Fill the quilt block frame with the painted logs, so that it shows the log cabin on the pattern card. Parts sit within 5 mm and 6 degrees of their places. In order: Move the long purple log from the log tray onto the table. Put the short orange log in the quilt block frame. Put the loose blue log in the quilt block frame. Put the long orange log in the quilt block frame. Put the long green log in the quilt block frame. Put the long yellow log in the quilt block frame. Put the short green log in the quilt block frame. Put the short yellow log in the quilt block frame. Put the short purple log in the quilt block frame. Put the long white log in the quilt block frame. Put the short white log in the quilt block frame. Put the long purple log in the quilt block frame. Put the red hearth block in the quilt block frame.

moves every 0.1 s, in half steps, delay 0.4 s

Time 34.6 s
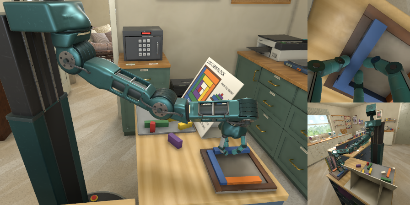C527 R573635409508599506507506400025t500472653i516509652m485509652e506582406

R499512502t500501500i500499500m500499500
Rt500499500i501500500m499500500
Rt500498500i501501500m499501500
R499502502t500498500i502501500m498501500
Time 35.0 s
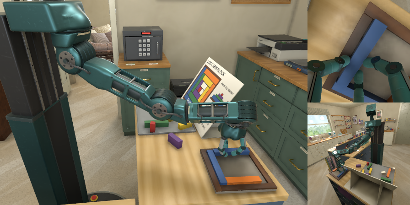C527 R573636409508599506507506400025t500472653i516509652m485509652e506583406

R499500502t500497500i503502500m497502500
Rt500493501i508505500m492505500
Rt500490500i511506500m489507500
R500498500t500491500
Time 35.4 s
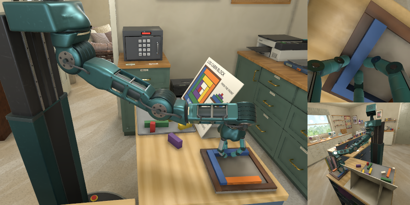C527 R573637409508599506507506400027t500472652i516509652m484509652e506583406

Rt500495500
Rt500502500
R500496500t500505500
R500478500t500506500
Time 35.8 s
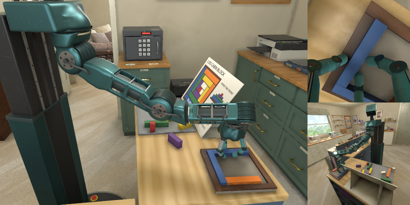C527 R573637409508599506507506400042t500465653i523513652m478513652e506583406

R502456501501502496500
R509438499510508487500
R508430500521514479500t500501500
R491428516531514474500
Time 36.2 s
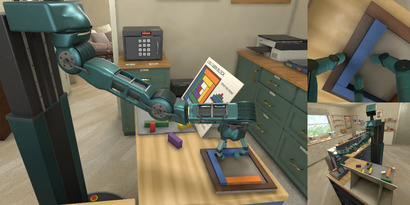C527 R573637409508599506507506400052t500463652i528516652m472516652e506583407

R468434536534512473500
R447446561528508477500
R431462587519506485500
R429482608508504496500
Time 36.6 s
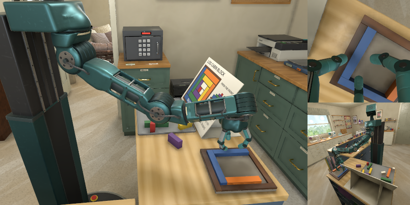C527 R574624409518598513502513401049t500467652i528516652m472516652e504586404

R438498619498506506500
R451506623492506512500
R459510625490506513500
R463510627490504512500
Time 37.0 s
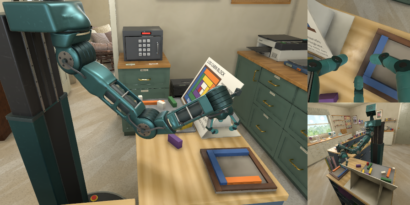C527 R564612422535589530499532405049t500467652i528516652m472516652e492603407

R460508628490502512500
R457506625492500512500
R454506622493498510500
R450506619493496508500
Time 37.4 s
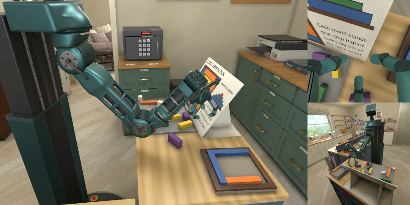C527 R552613448531592523492527404049t500467652i528516652m472516652e487612423

R443506616495494509500
R436508612495492509500
R429508608495492509500
R422510603495492509500
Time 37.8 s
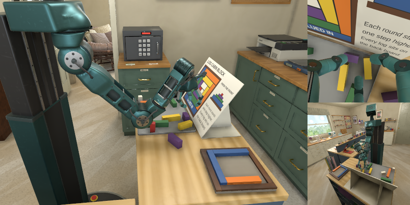C527 R543615475523596516490519402049t500467652i528516652m472516652e485613440

R415514597495490509500
R406520588493490510500
R400526578493490510500
R403532562491490510500
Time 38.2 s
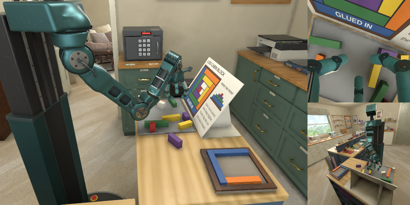C527 R528616500515598513494514401049t500467652i528516652m472516652e480612455

R409538543491492510500
R431540520491494508500
R458536500491496508500
R479522493
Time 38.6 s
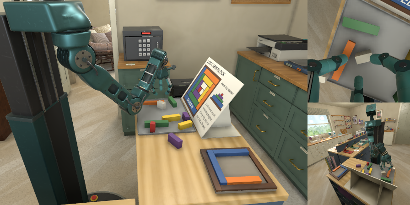C527 R508621519508599508500508400049t500467652i528516652m472516652e471613466

hold
hold
hold
hold
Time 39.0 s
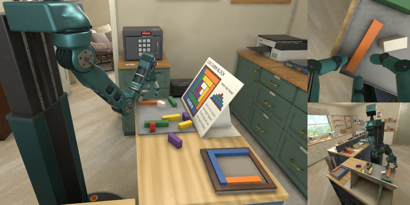C527 R492629525501600500505500400049t500467652i528516652m472516652e462616468

R499508497
R497518495
R497526497
R497530497499498502500t500503500i498499500m502499500
R498528499t500505500i496498500m504498500
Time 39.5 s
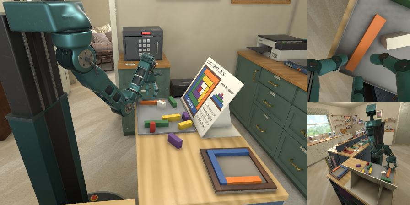C527 R491630524501600500505500400049t500467652i528516652m472516652e462617468

R500526500
R500518500t500505500i496498500m504498500
R500510500t500505500i496498500m504498500
Rt500505500i496498500m504498500
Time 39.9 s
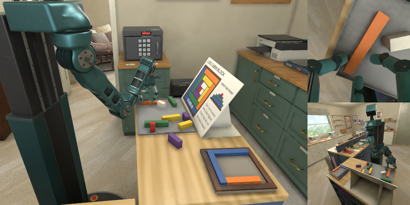C527 R490635523500600500505500400048t500468652i528516652m472516652e460619465

Rt500505500i496498500m504498500
Rt500499500i501500500m505497500
hold
Rm506497499
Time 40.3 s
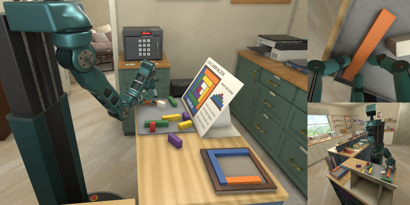C527 R490639524500600500506500400037t500474652i524514652m477514652e459620464

Rt500505498i497498499m503498498
Rt500508498i493496498m504497498
Rm503498498
Ri496497498
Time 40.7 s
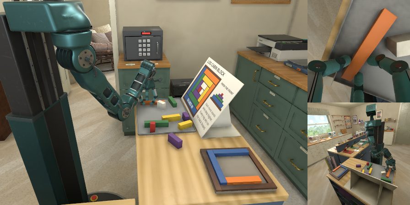C527 R490639523500600500506500400034t500473653i523513652m480511653e459620464

Rt500506498i497498499m503497498
R500498500m503497499
R500480500i498498499m502497499
R501458498503500499500i498497499m502497499
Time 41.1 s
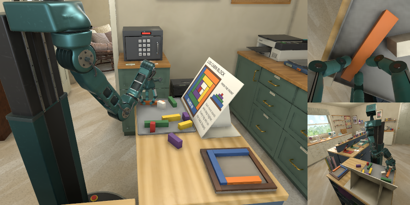C527 R490639523500600500506500400030t500475653i520512652m482510652e459620464

R505436497512500495500i498497499m502497499
R514420494521500492500i498497499m502497499
R533406483526504485500i498497499m502497499
R552402468527512481500i498497499m502496499
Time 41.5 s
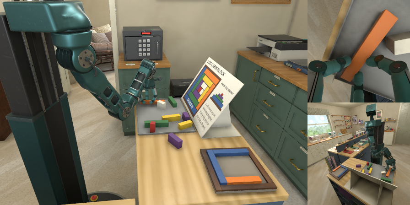C527 R490636523500600500506500400030t500475653i520512652m482510652e459620464

R569412452521522479500i498497499m501496499
R585428443513534477500i498496499m501496499
R592444434507542479500i498496499m501496499
R593454429503548482500i498496499m501496499
